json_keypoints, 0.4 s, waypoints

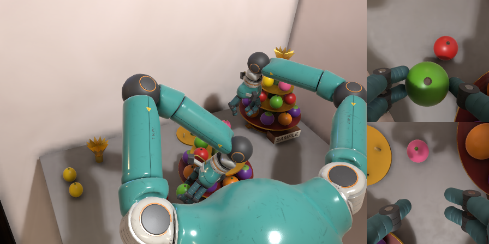R 627 -235 152, 20 0 -98, 1 -100 0, 36, tips 0 -27 146, 12 26 147, -12 26 146. L 331 67 114, 24 50 -83, 90 -44 0, 41, tips 0 30 145, 12 -28 146, -12 -29 147. Base. Camera -392 331 967, 75 -25 -61, -27 -96 6
{"right": {"points": [602.8, -235.1, 269.8, 626.3, -206.4, 152.2, 627.1, -262.7, 152.1], "thumb": [0.0, -27.2, 145.5], "index": [11.5, 26.3, 146.8], "middle": [-11.5, 26.1, 146.4]}, "left": {"points": [302.0, 6.4, 213.4, 359.0, 53.4, 113.9, 303.9, 80.4, 114.1], "thumb": [0.0, 29.9, 145.3], "index": [11.5, -28.0, 146.4], "middle": [-11.5, -29.1, 146.5]}, "base": [0.0, 0.0, 0.000]}

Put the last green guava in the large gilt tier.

{"right": {"points": [602.9, -234.8, 269.7, 626.1, -206.5, 152.0, 626.6, -262.9, 152.1], "thumb": [0.0, -26.9, 145.2], "index": [11.5, 26.5, 146.6], "middle": [-11.5, 26.8, 146.2]}, "left": {"points": [323.8, -60.0, 272.9, 382.0, -18.0, 174.0, 344.1, 8.9, 174.1], "thumb": [0.0, 20.5, 143.2], "index": [11.5, -21.0, 144.6], "middle": [-11.5, -21.1, 144.6]}, "base": [0.5, 0.3, 0.000]}
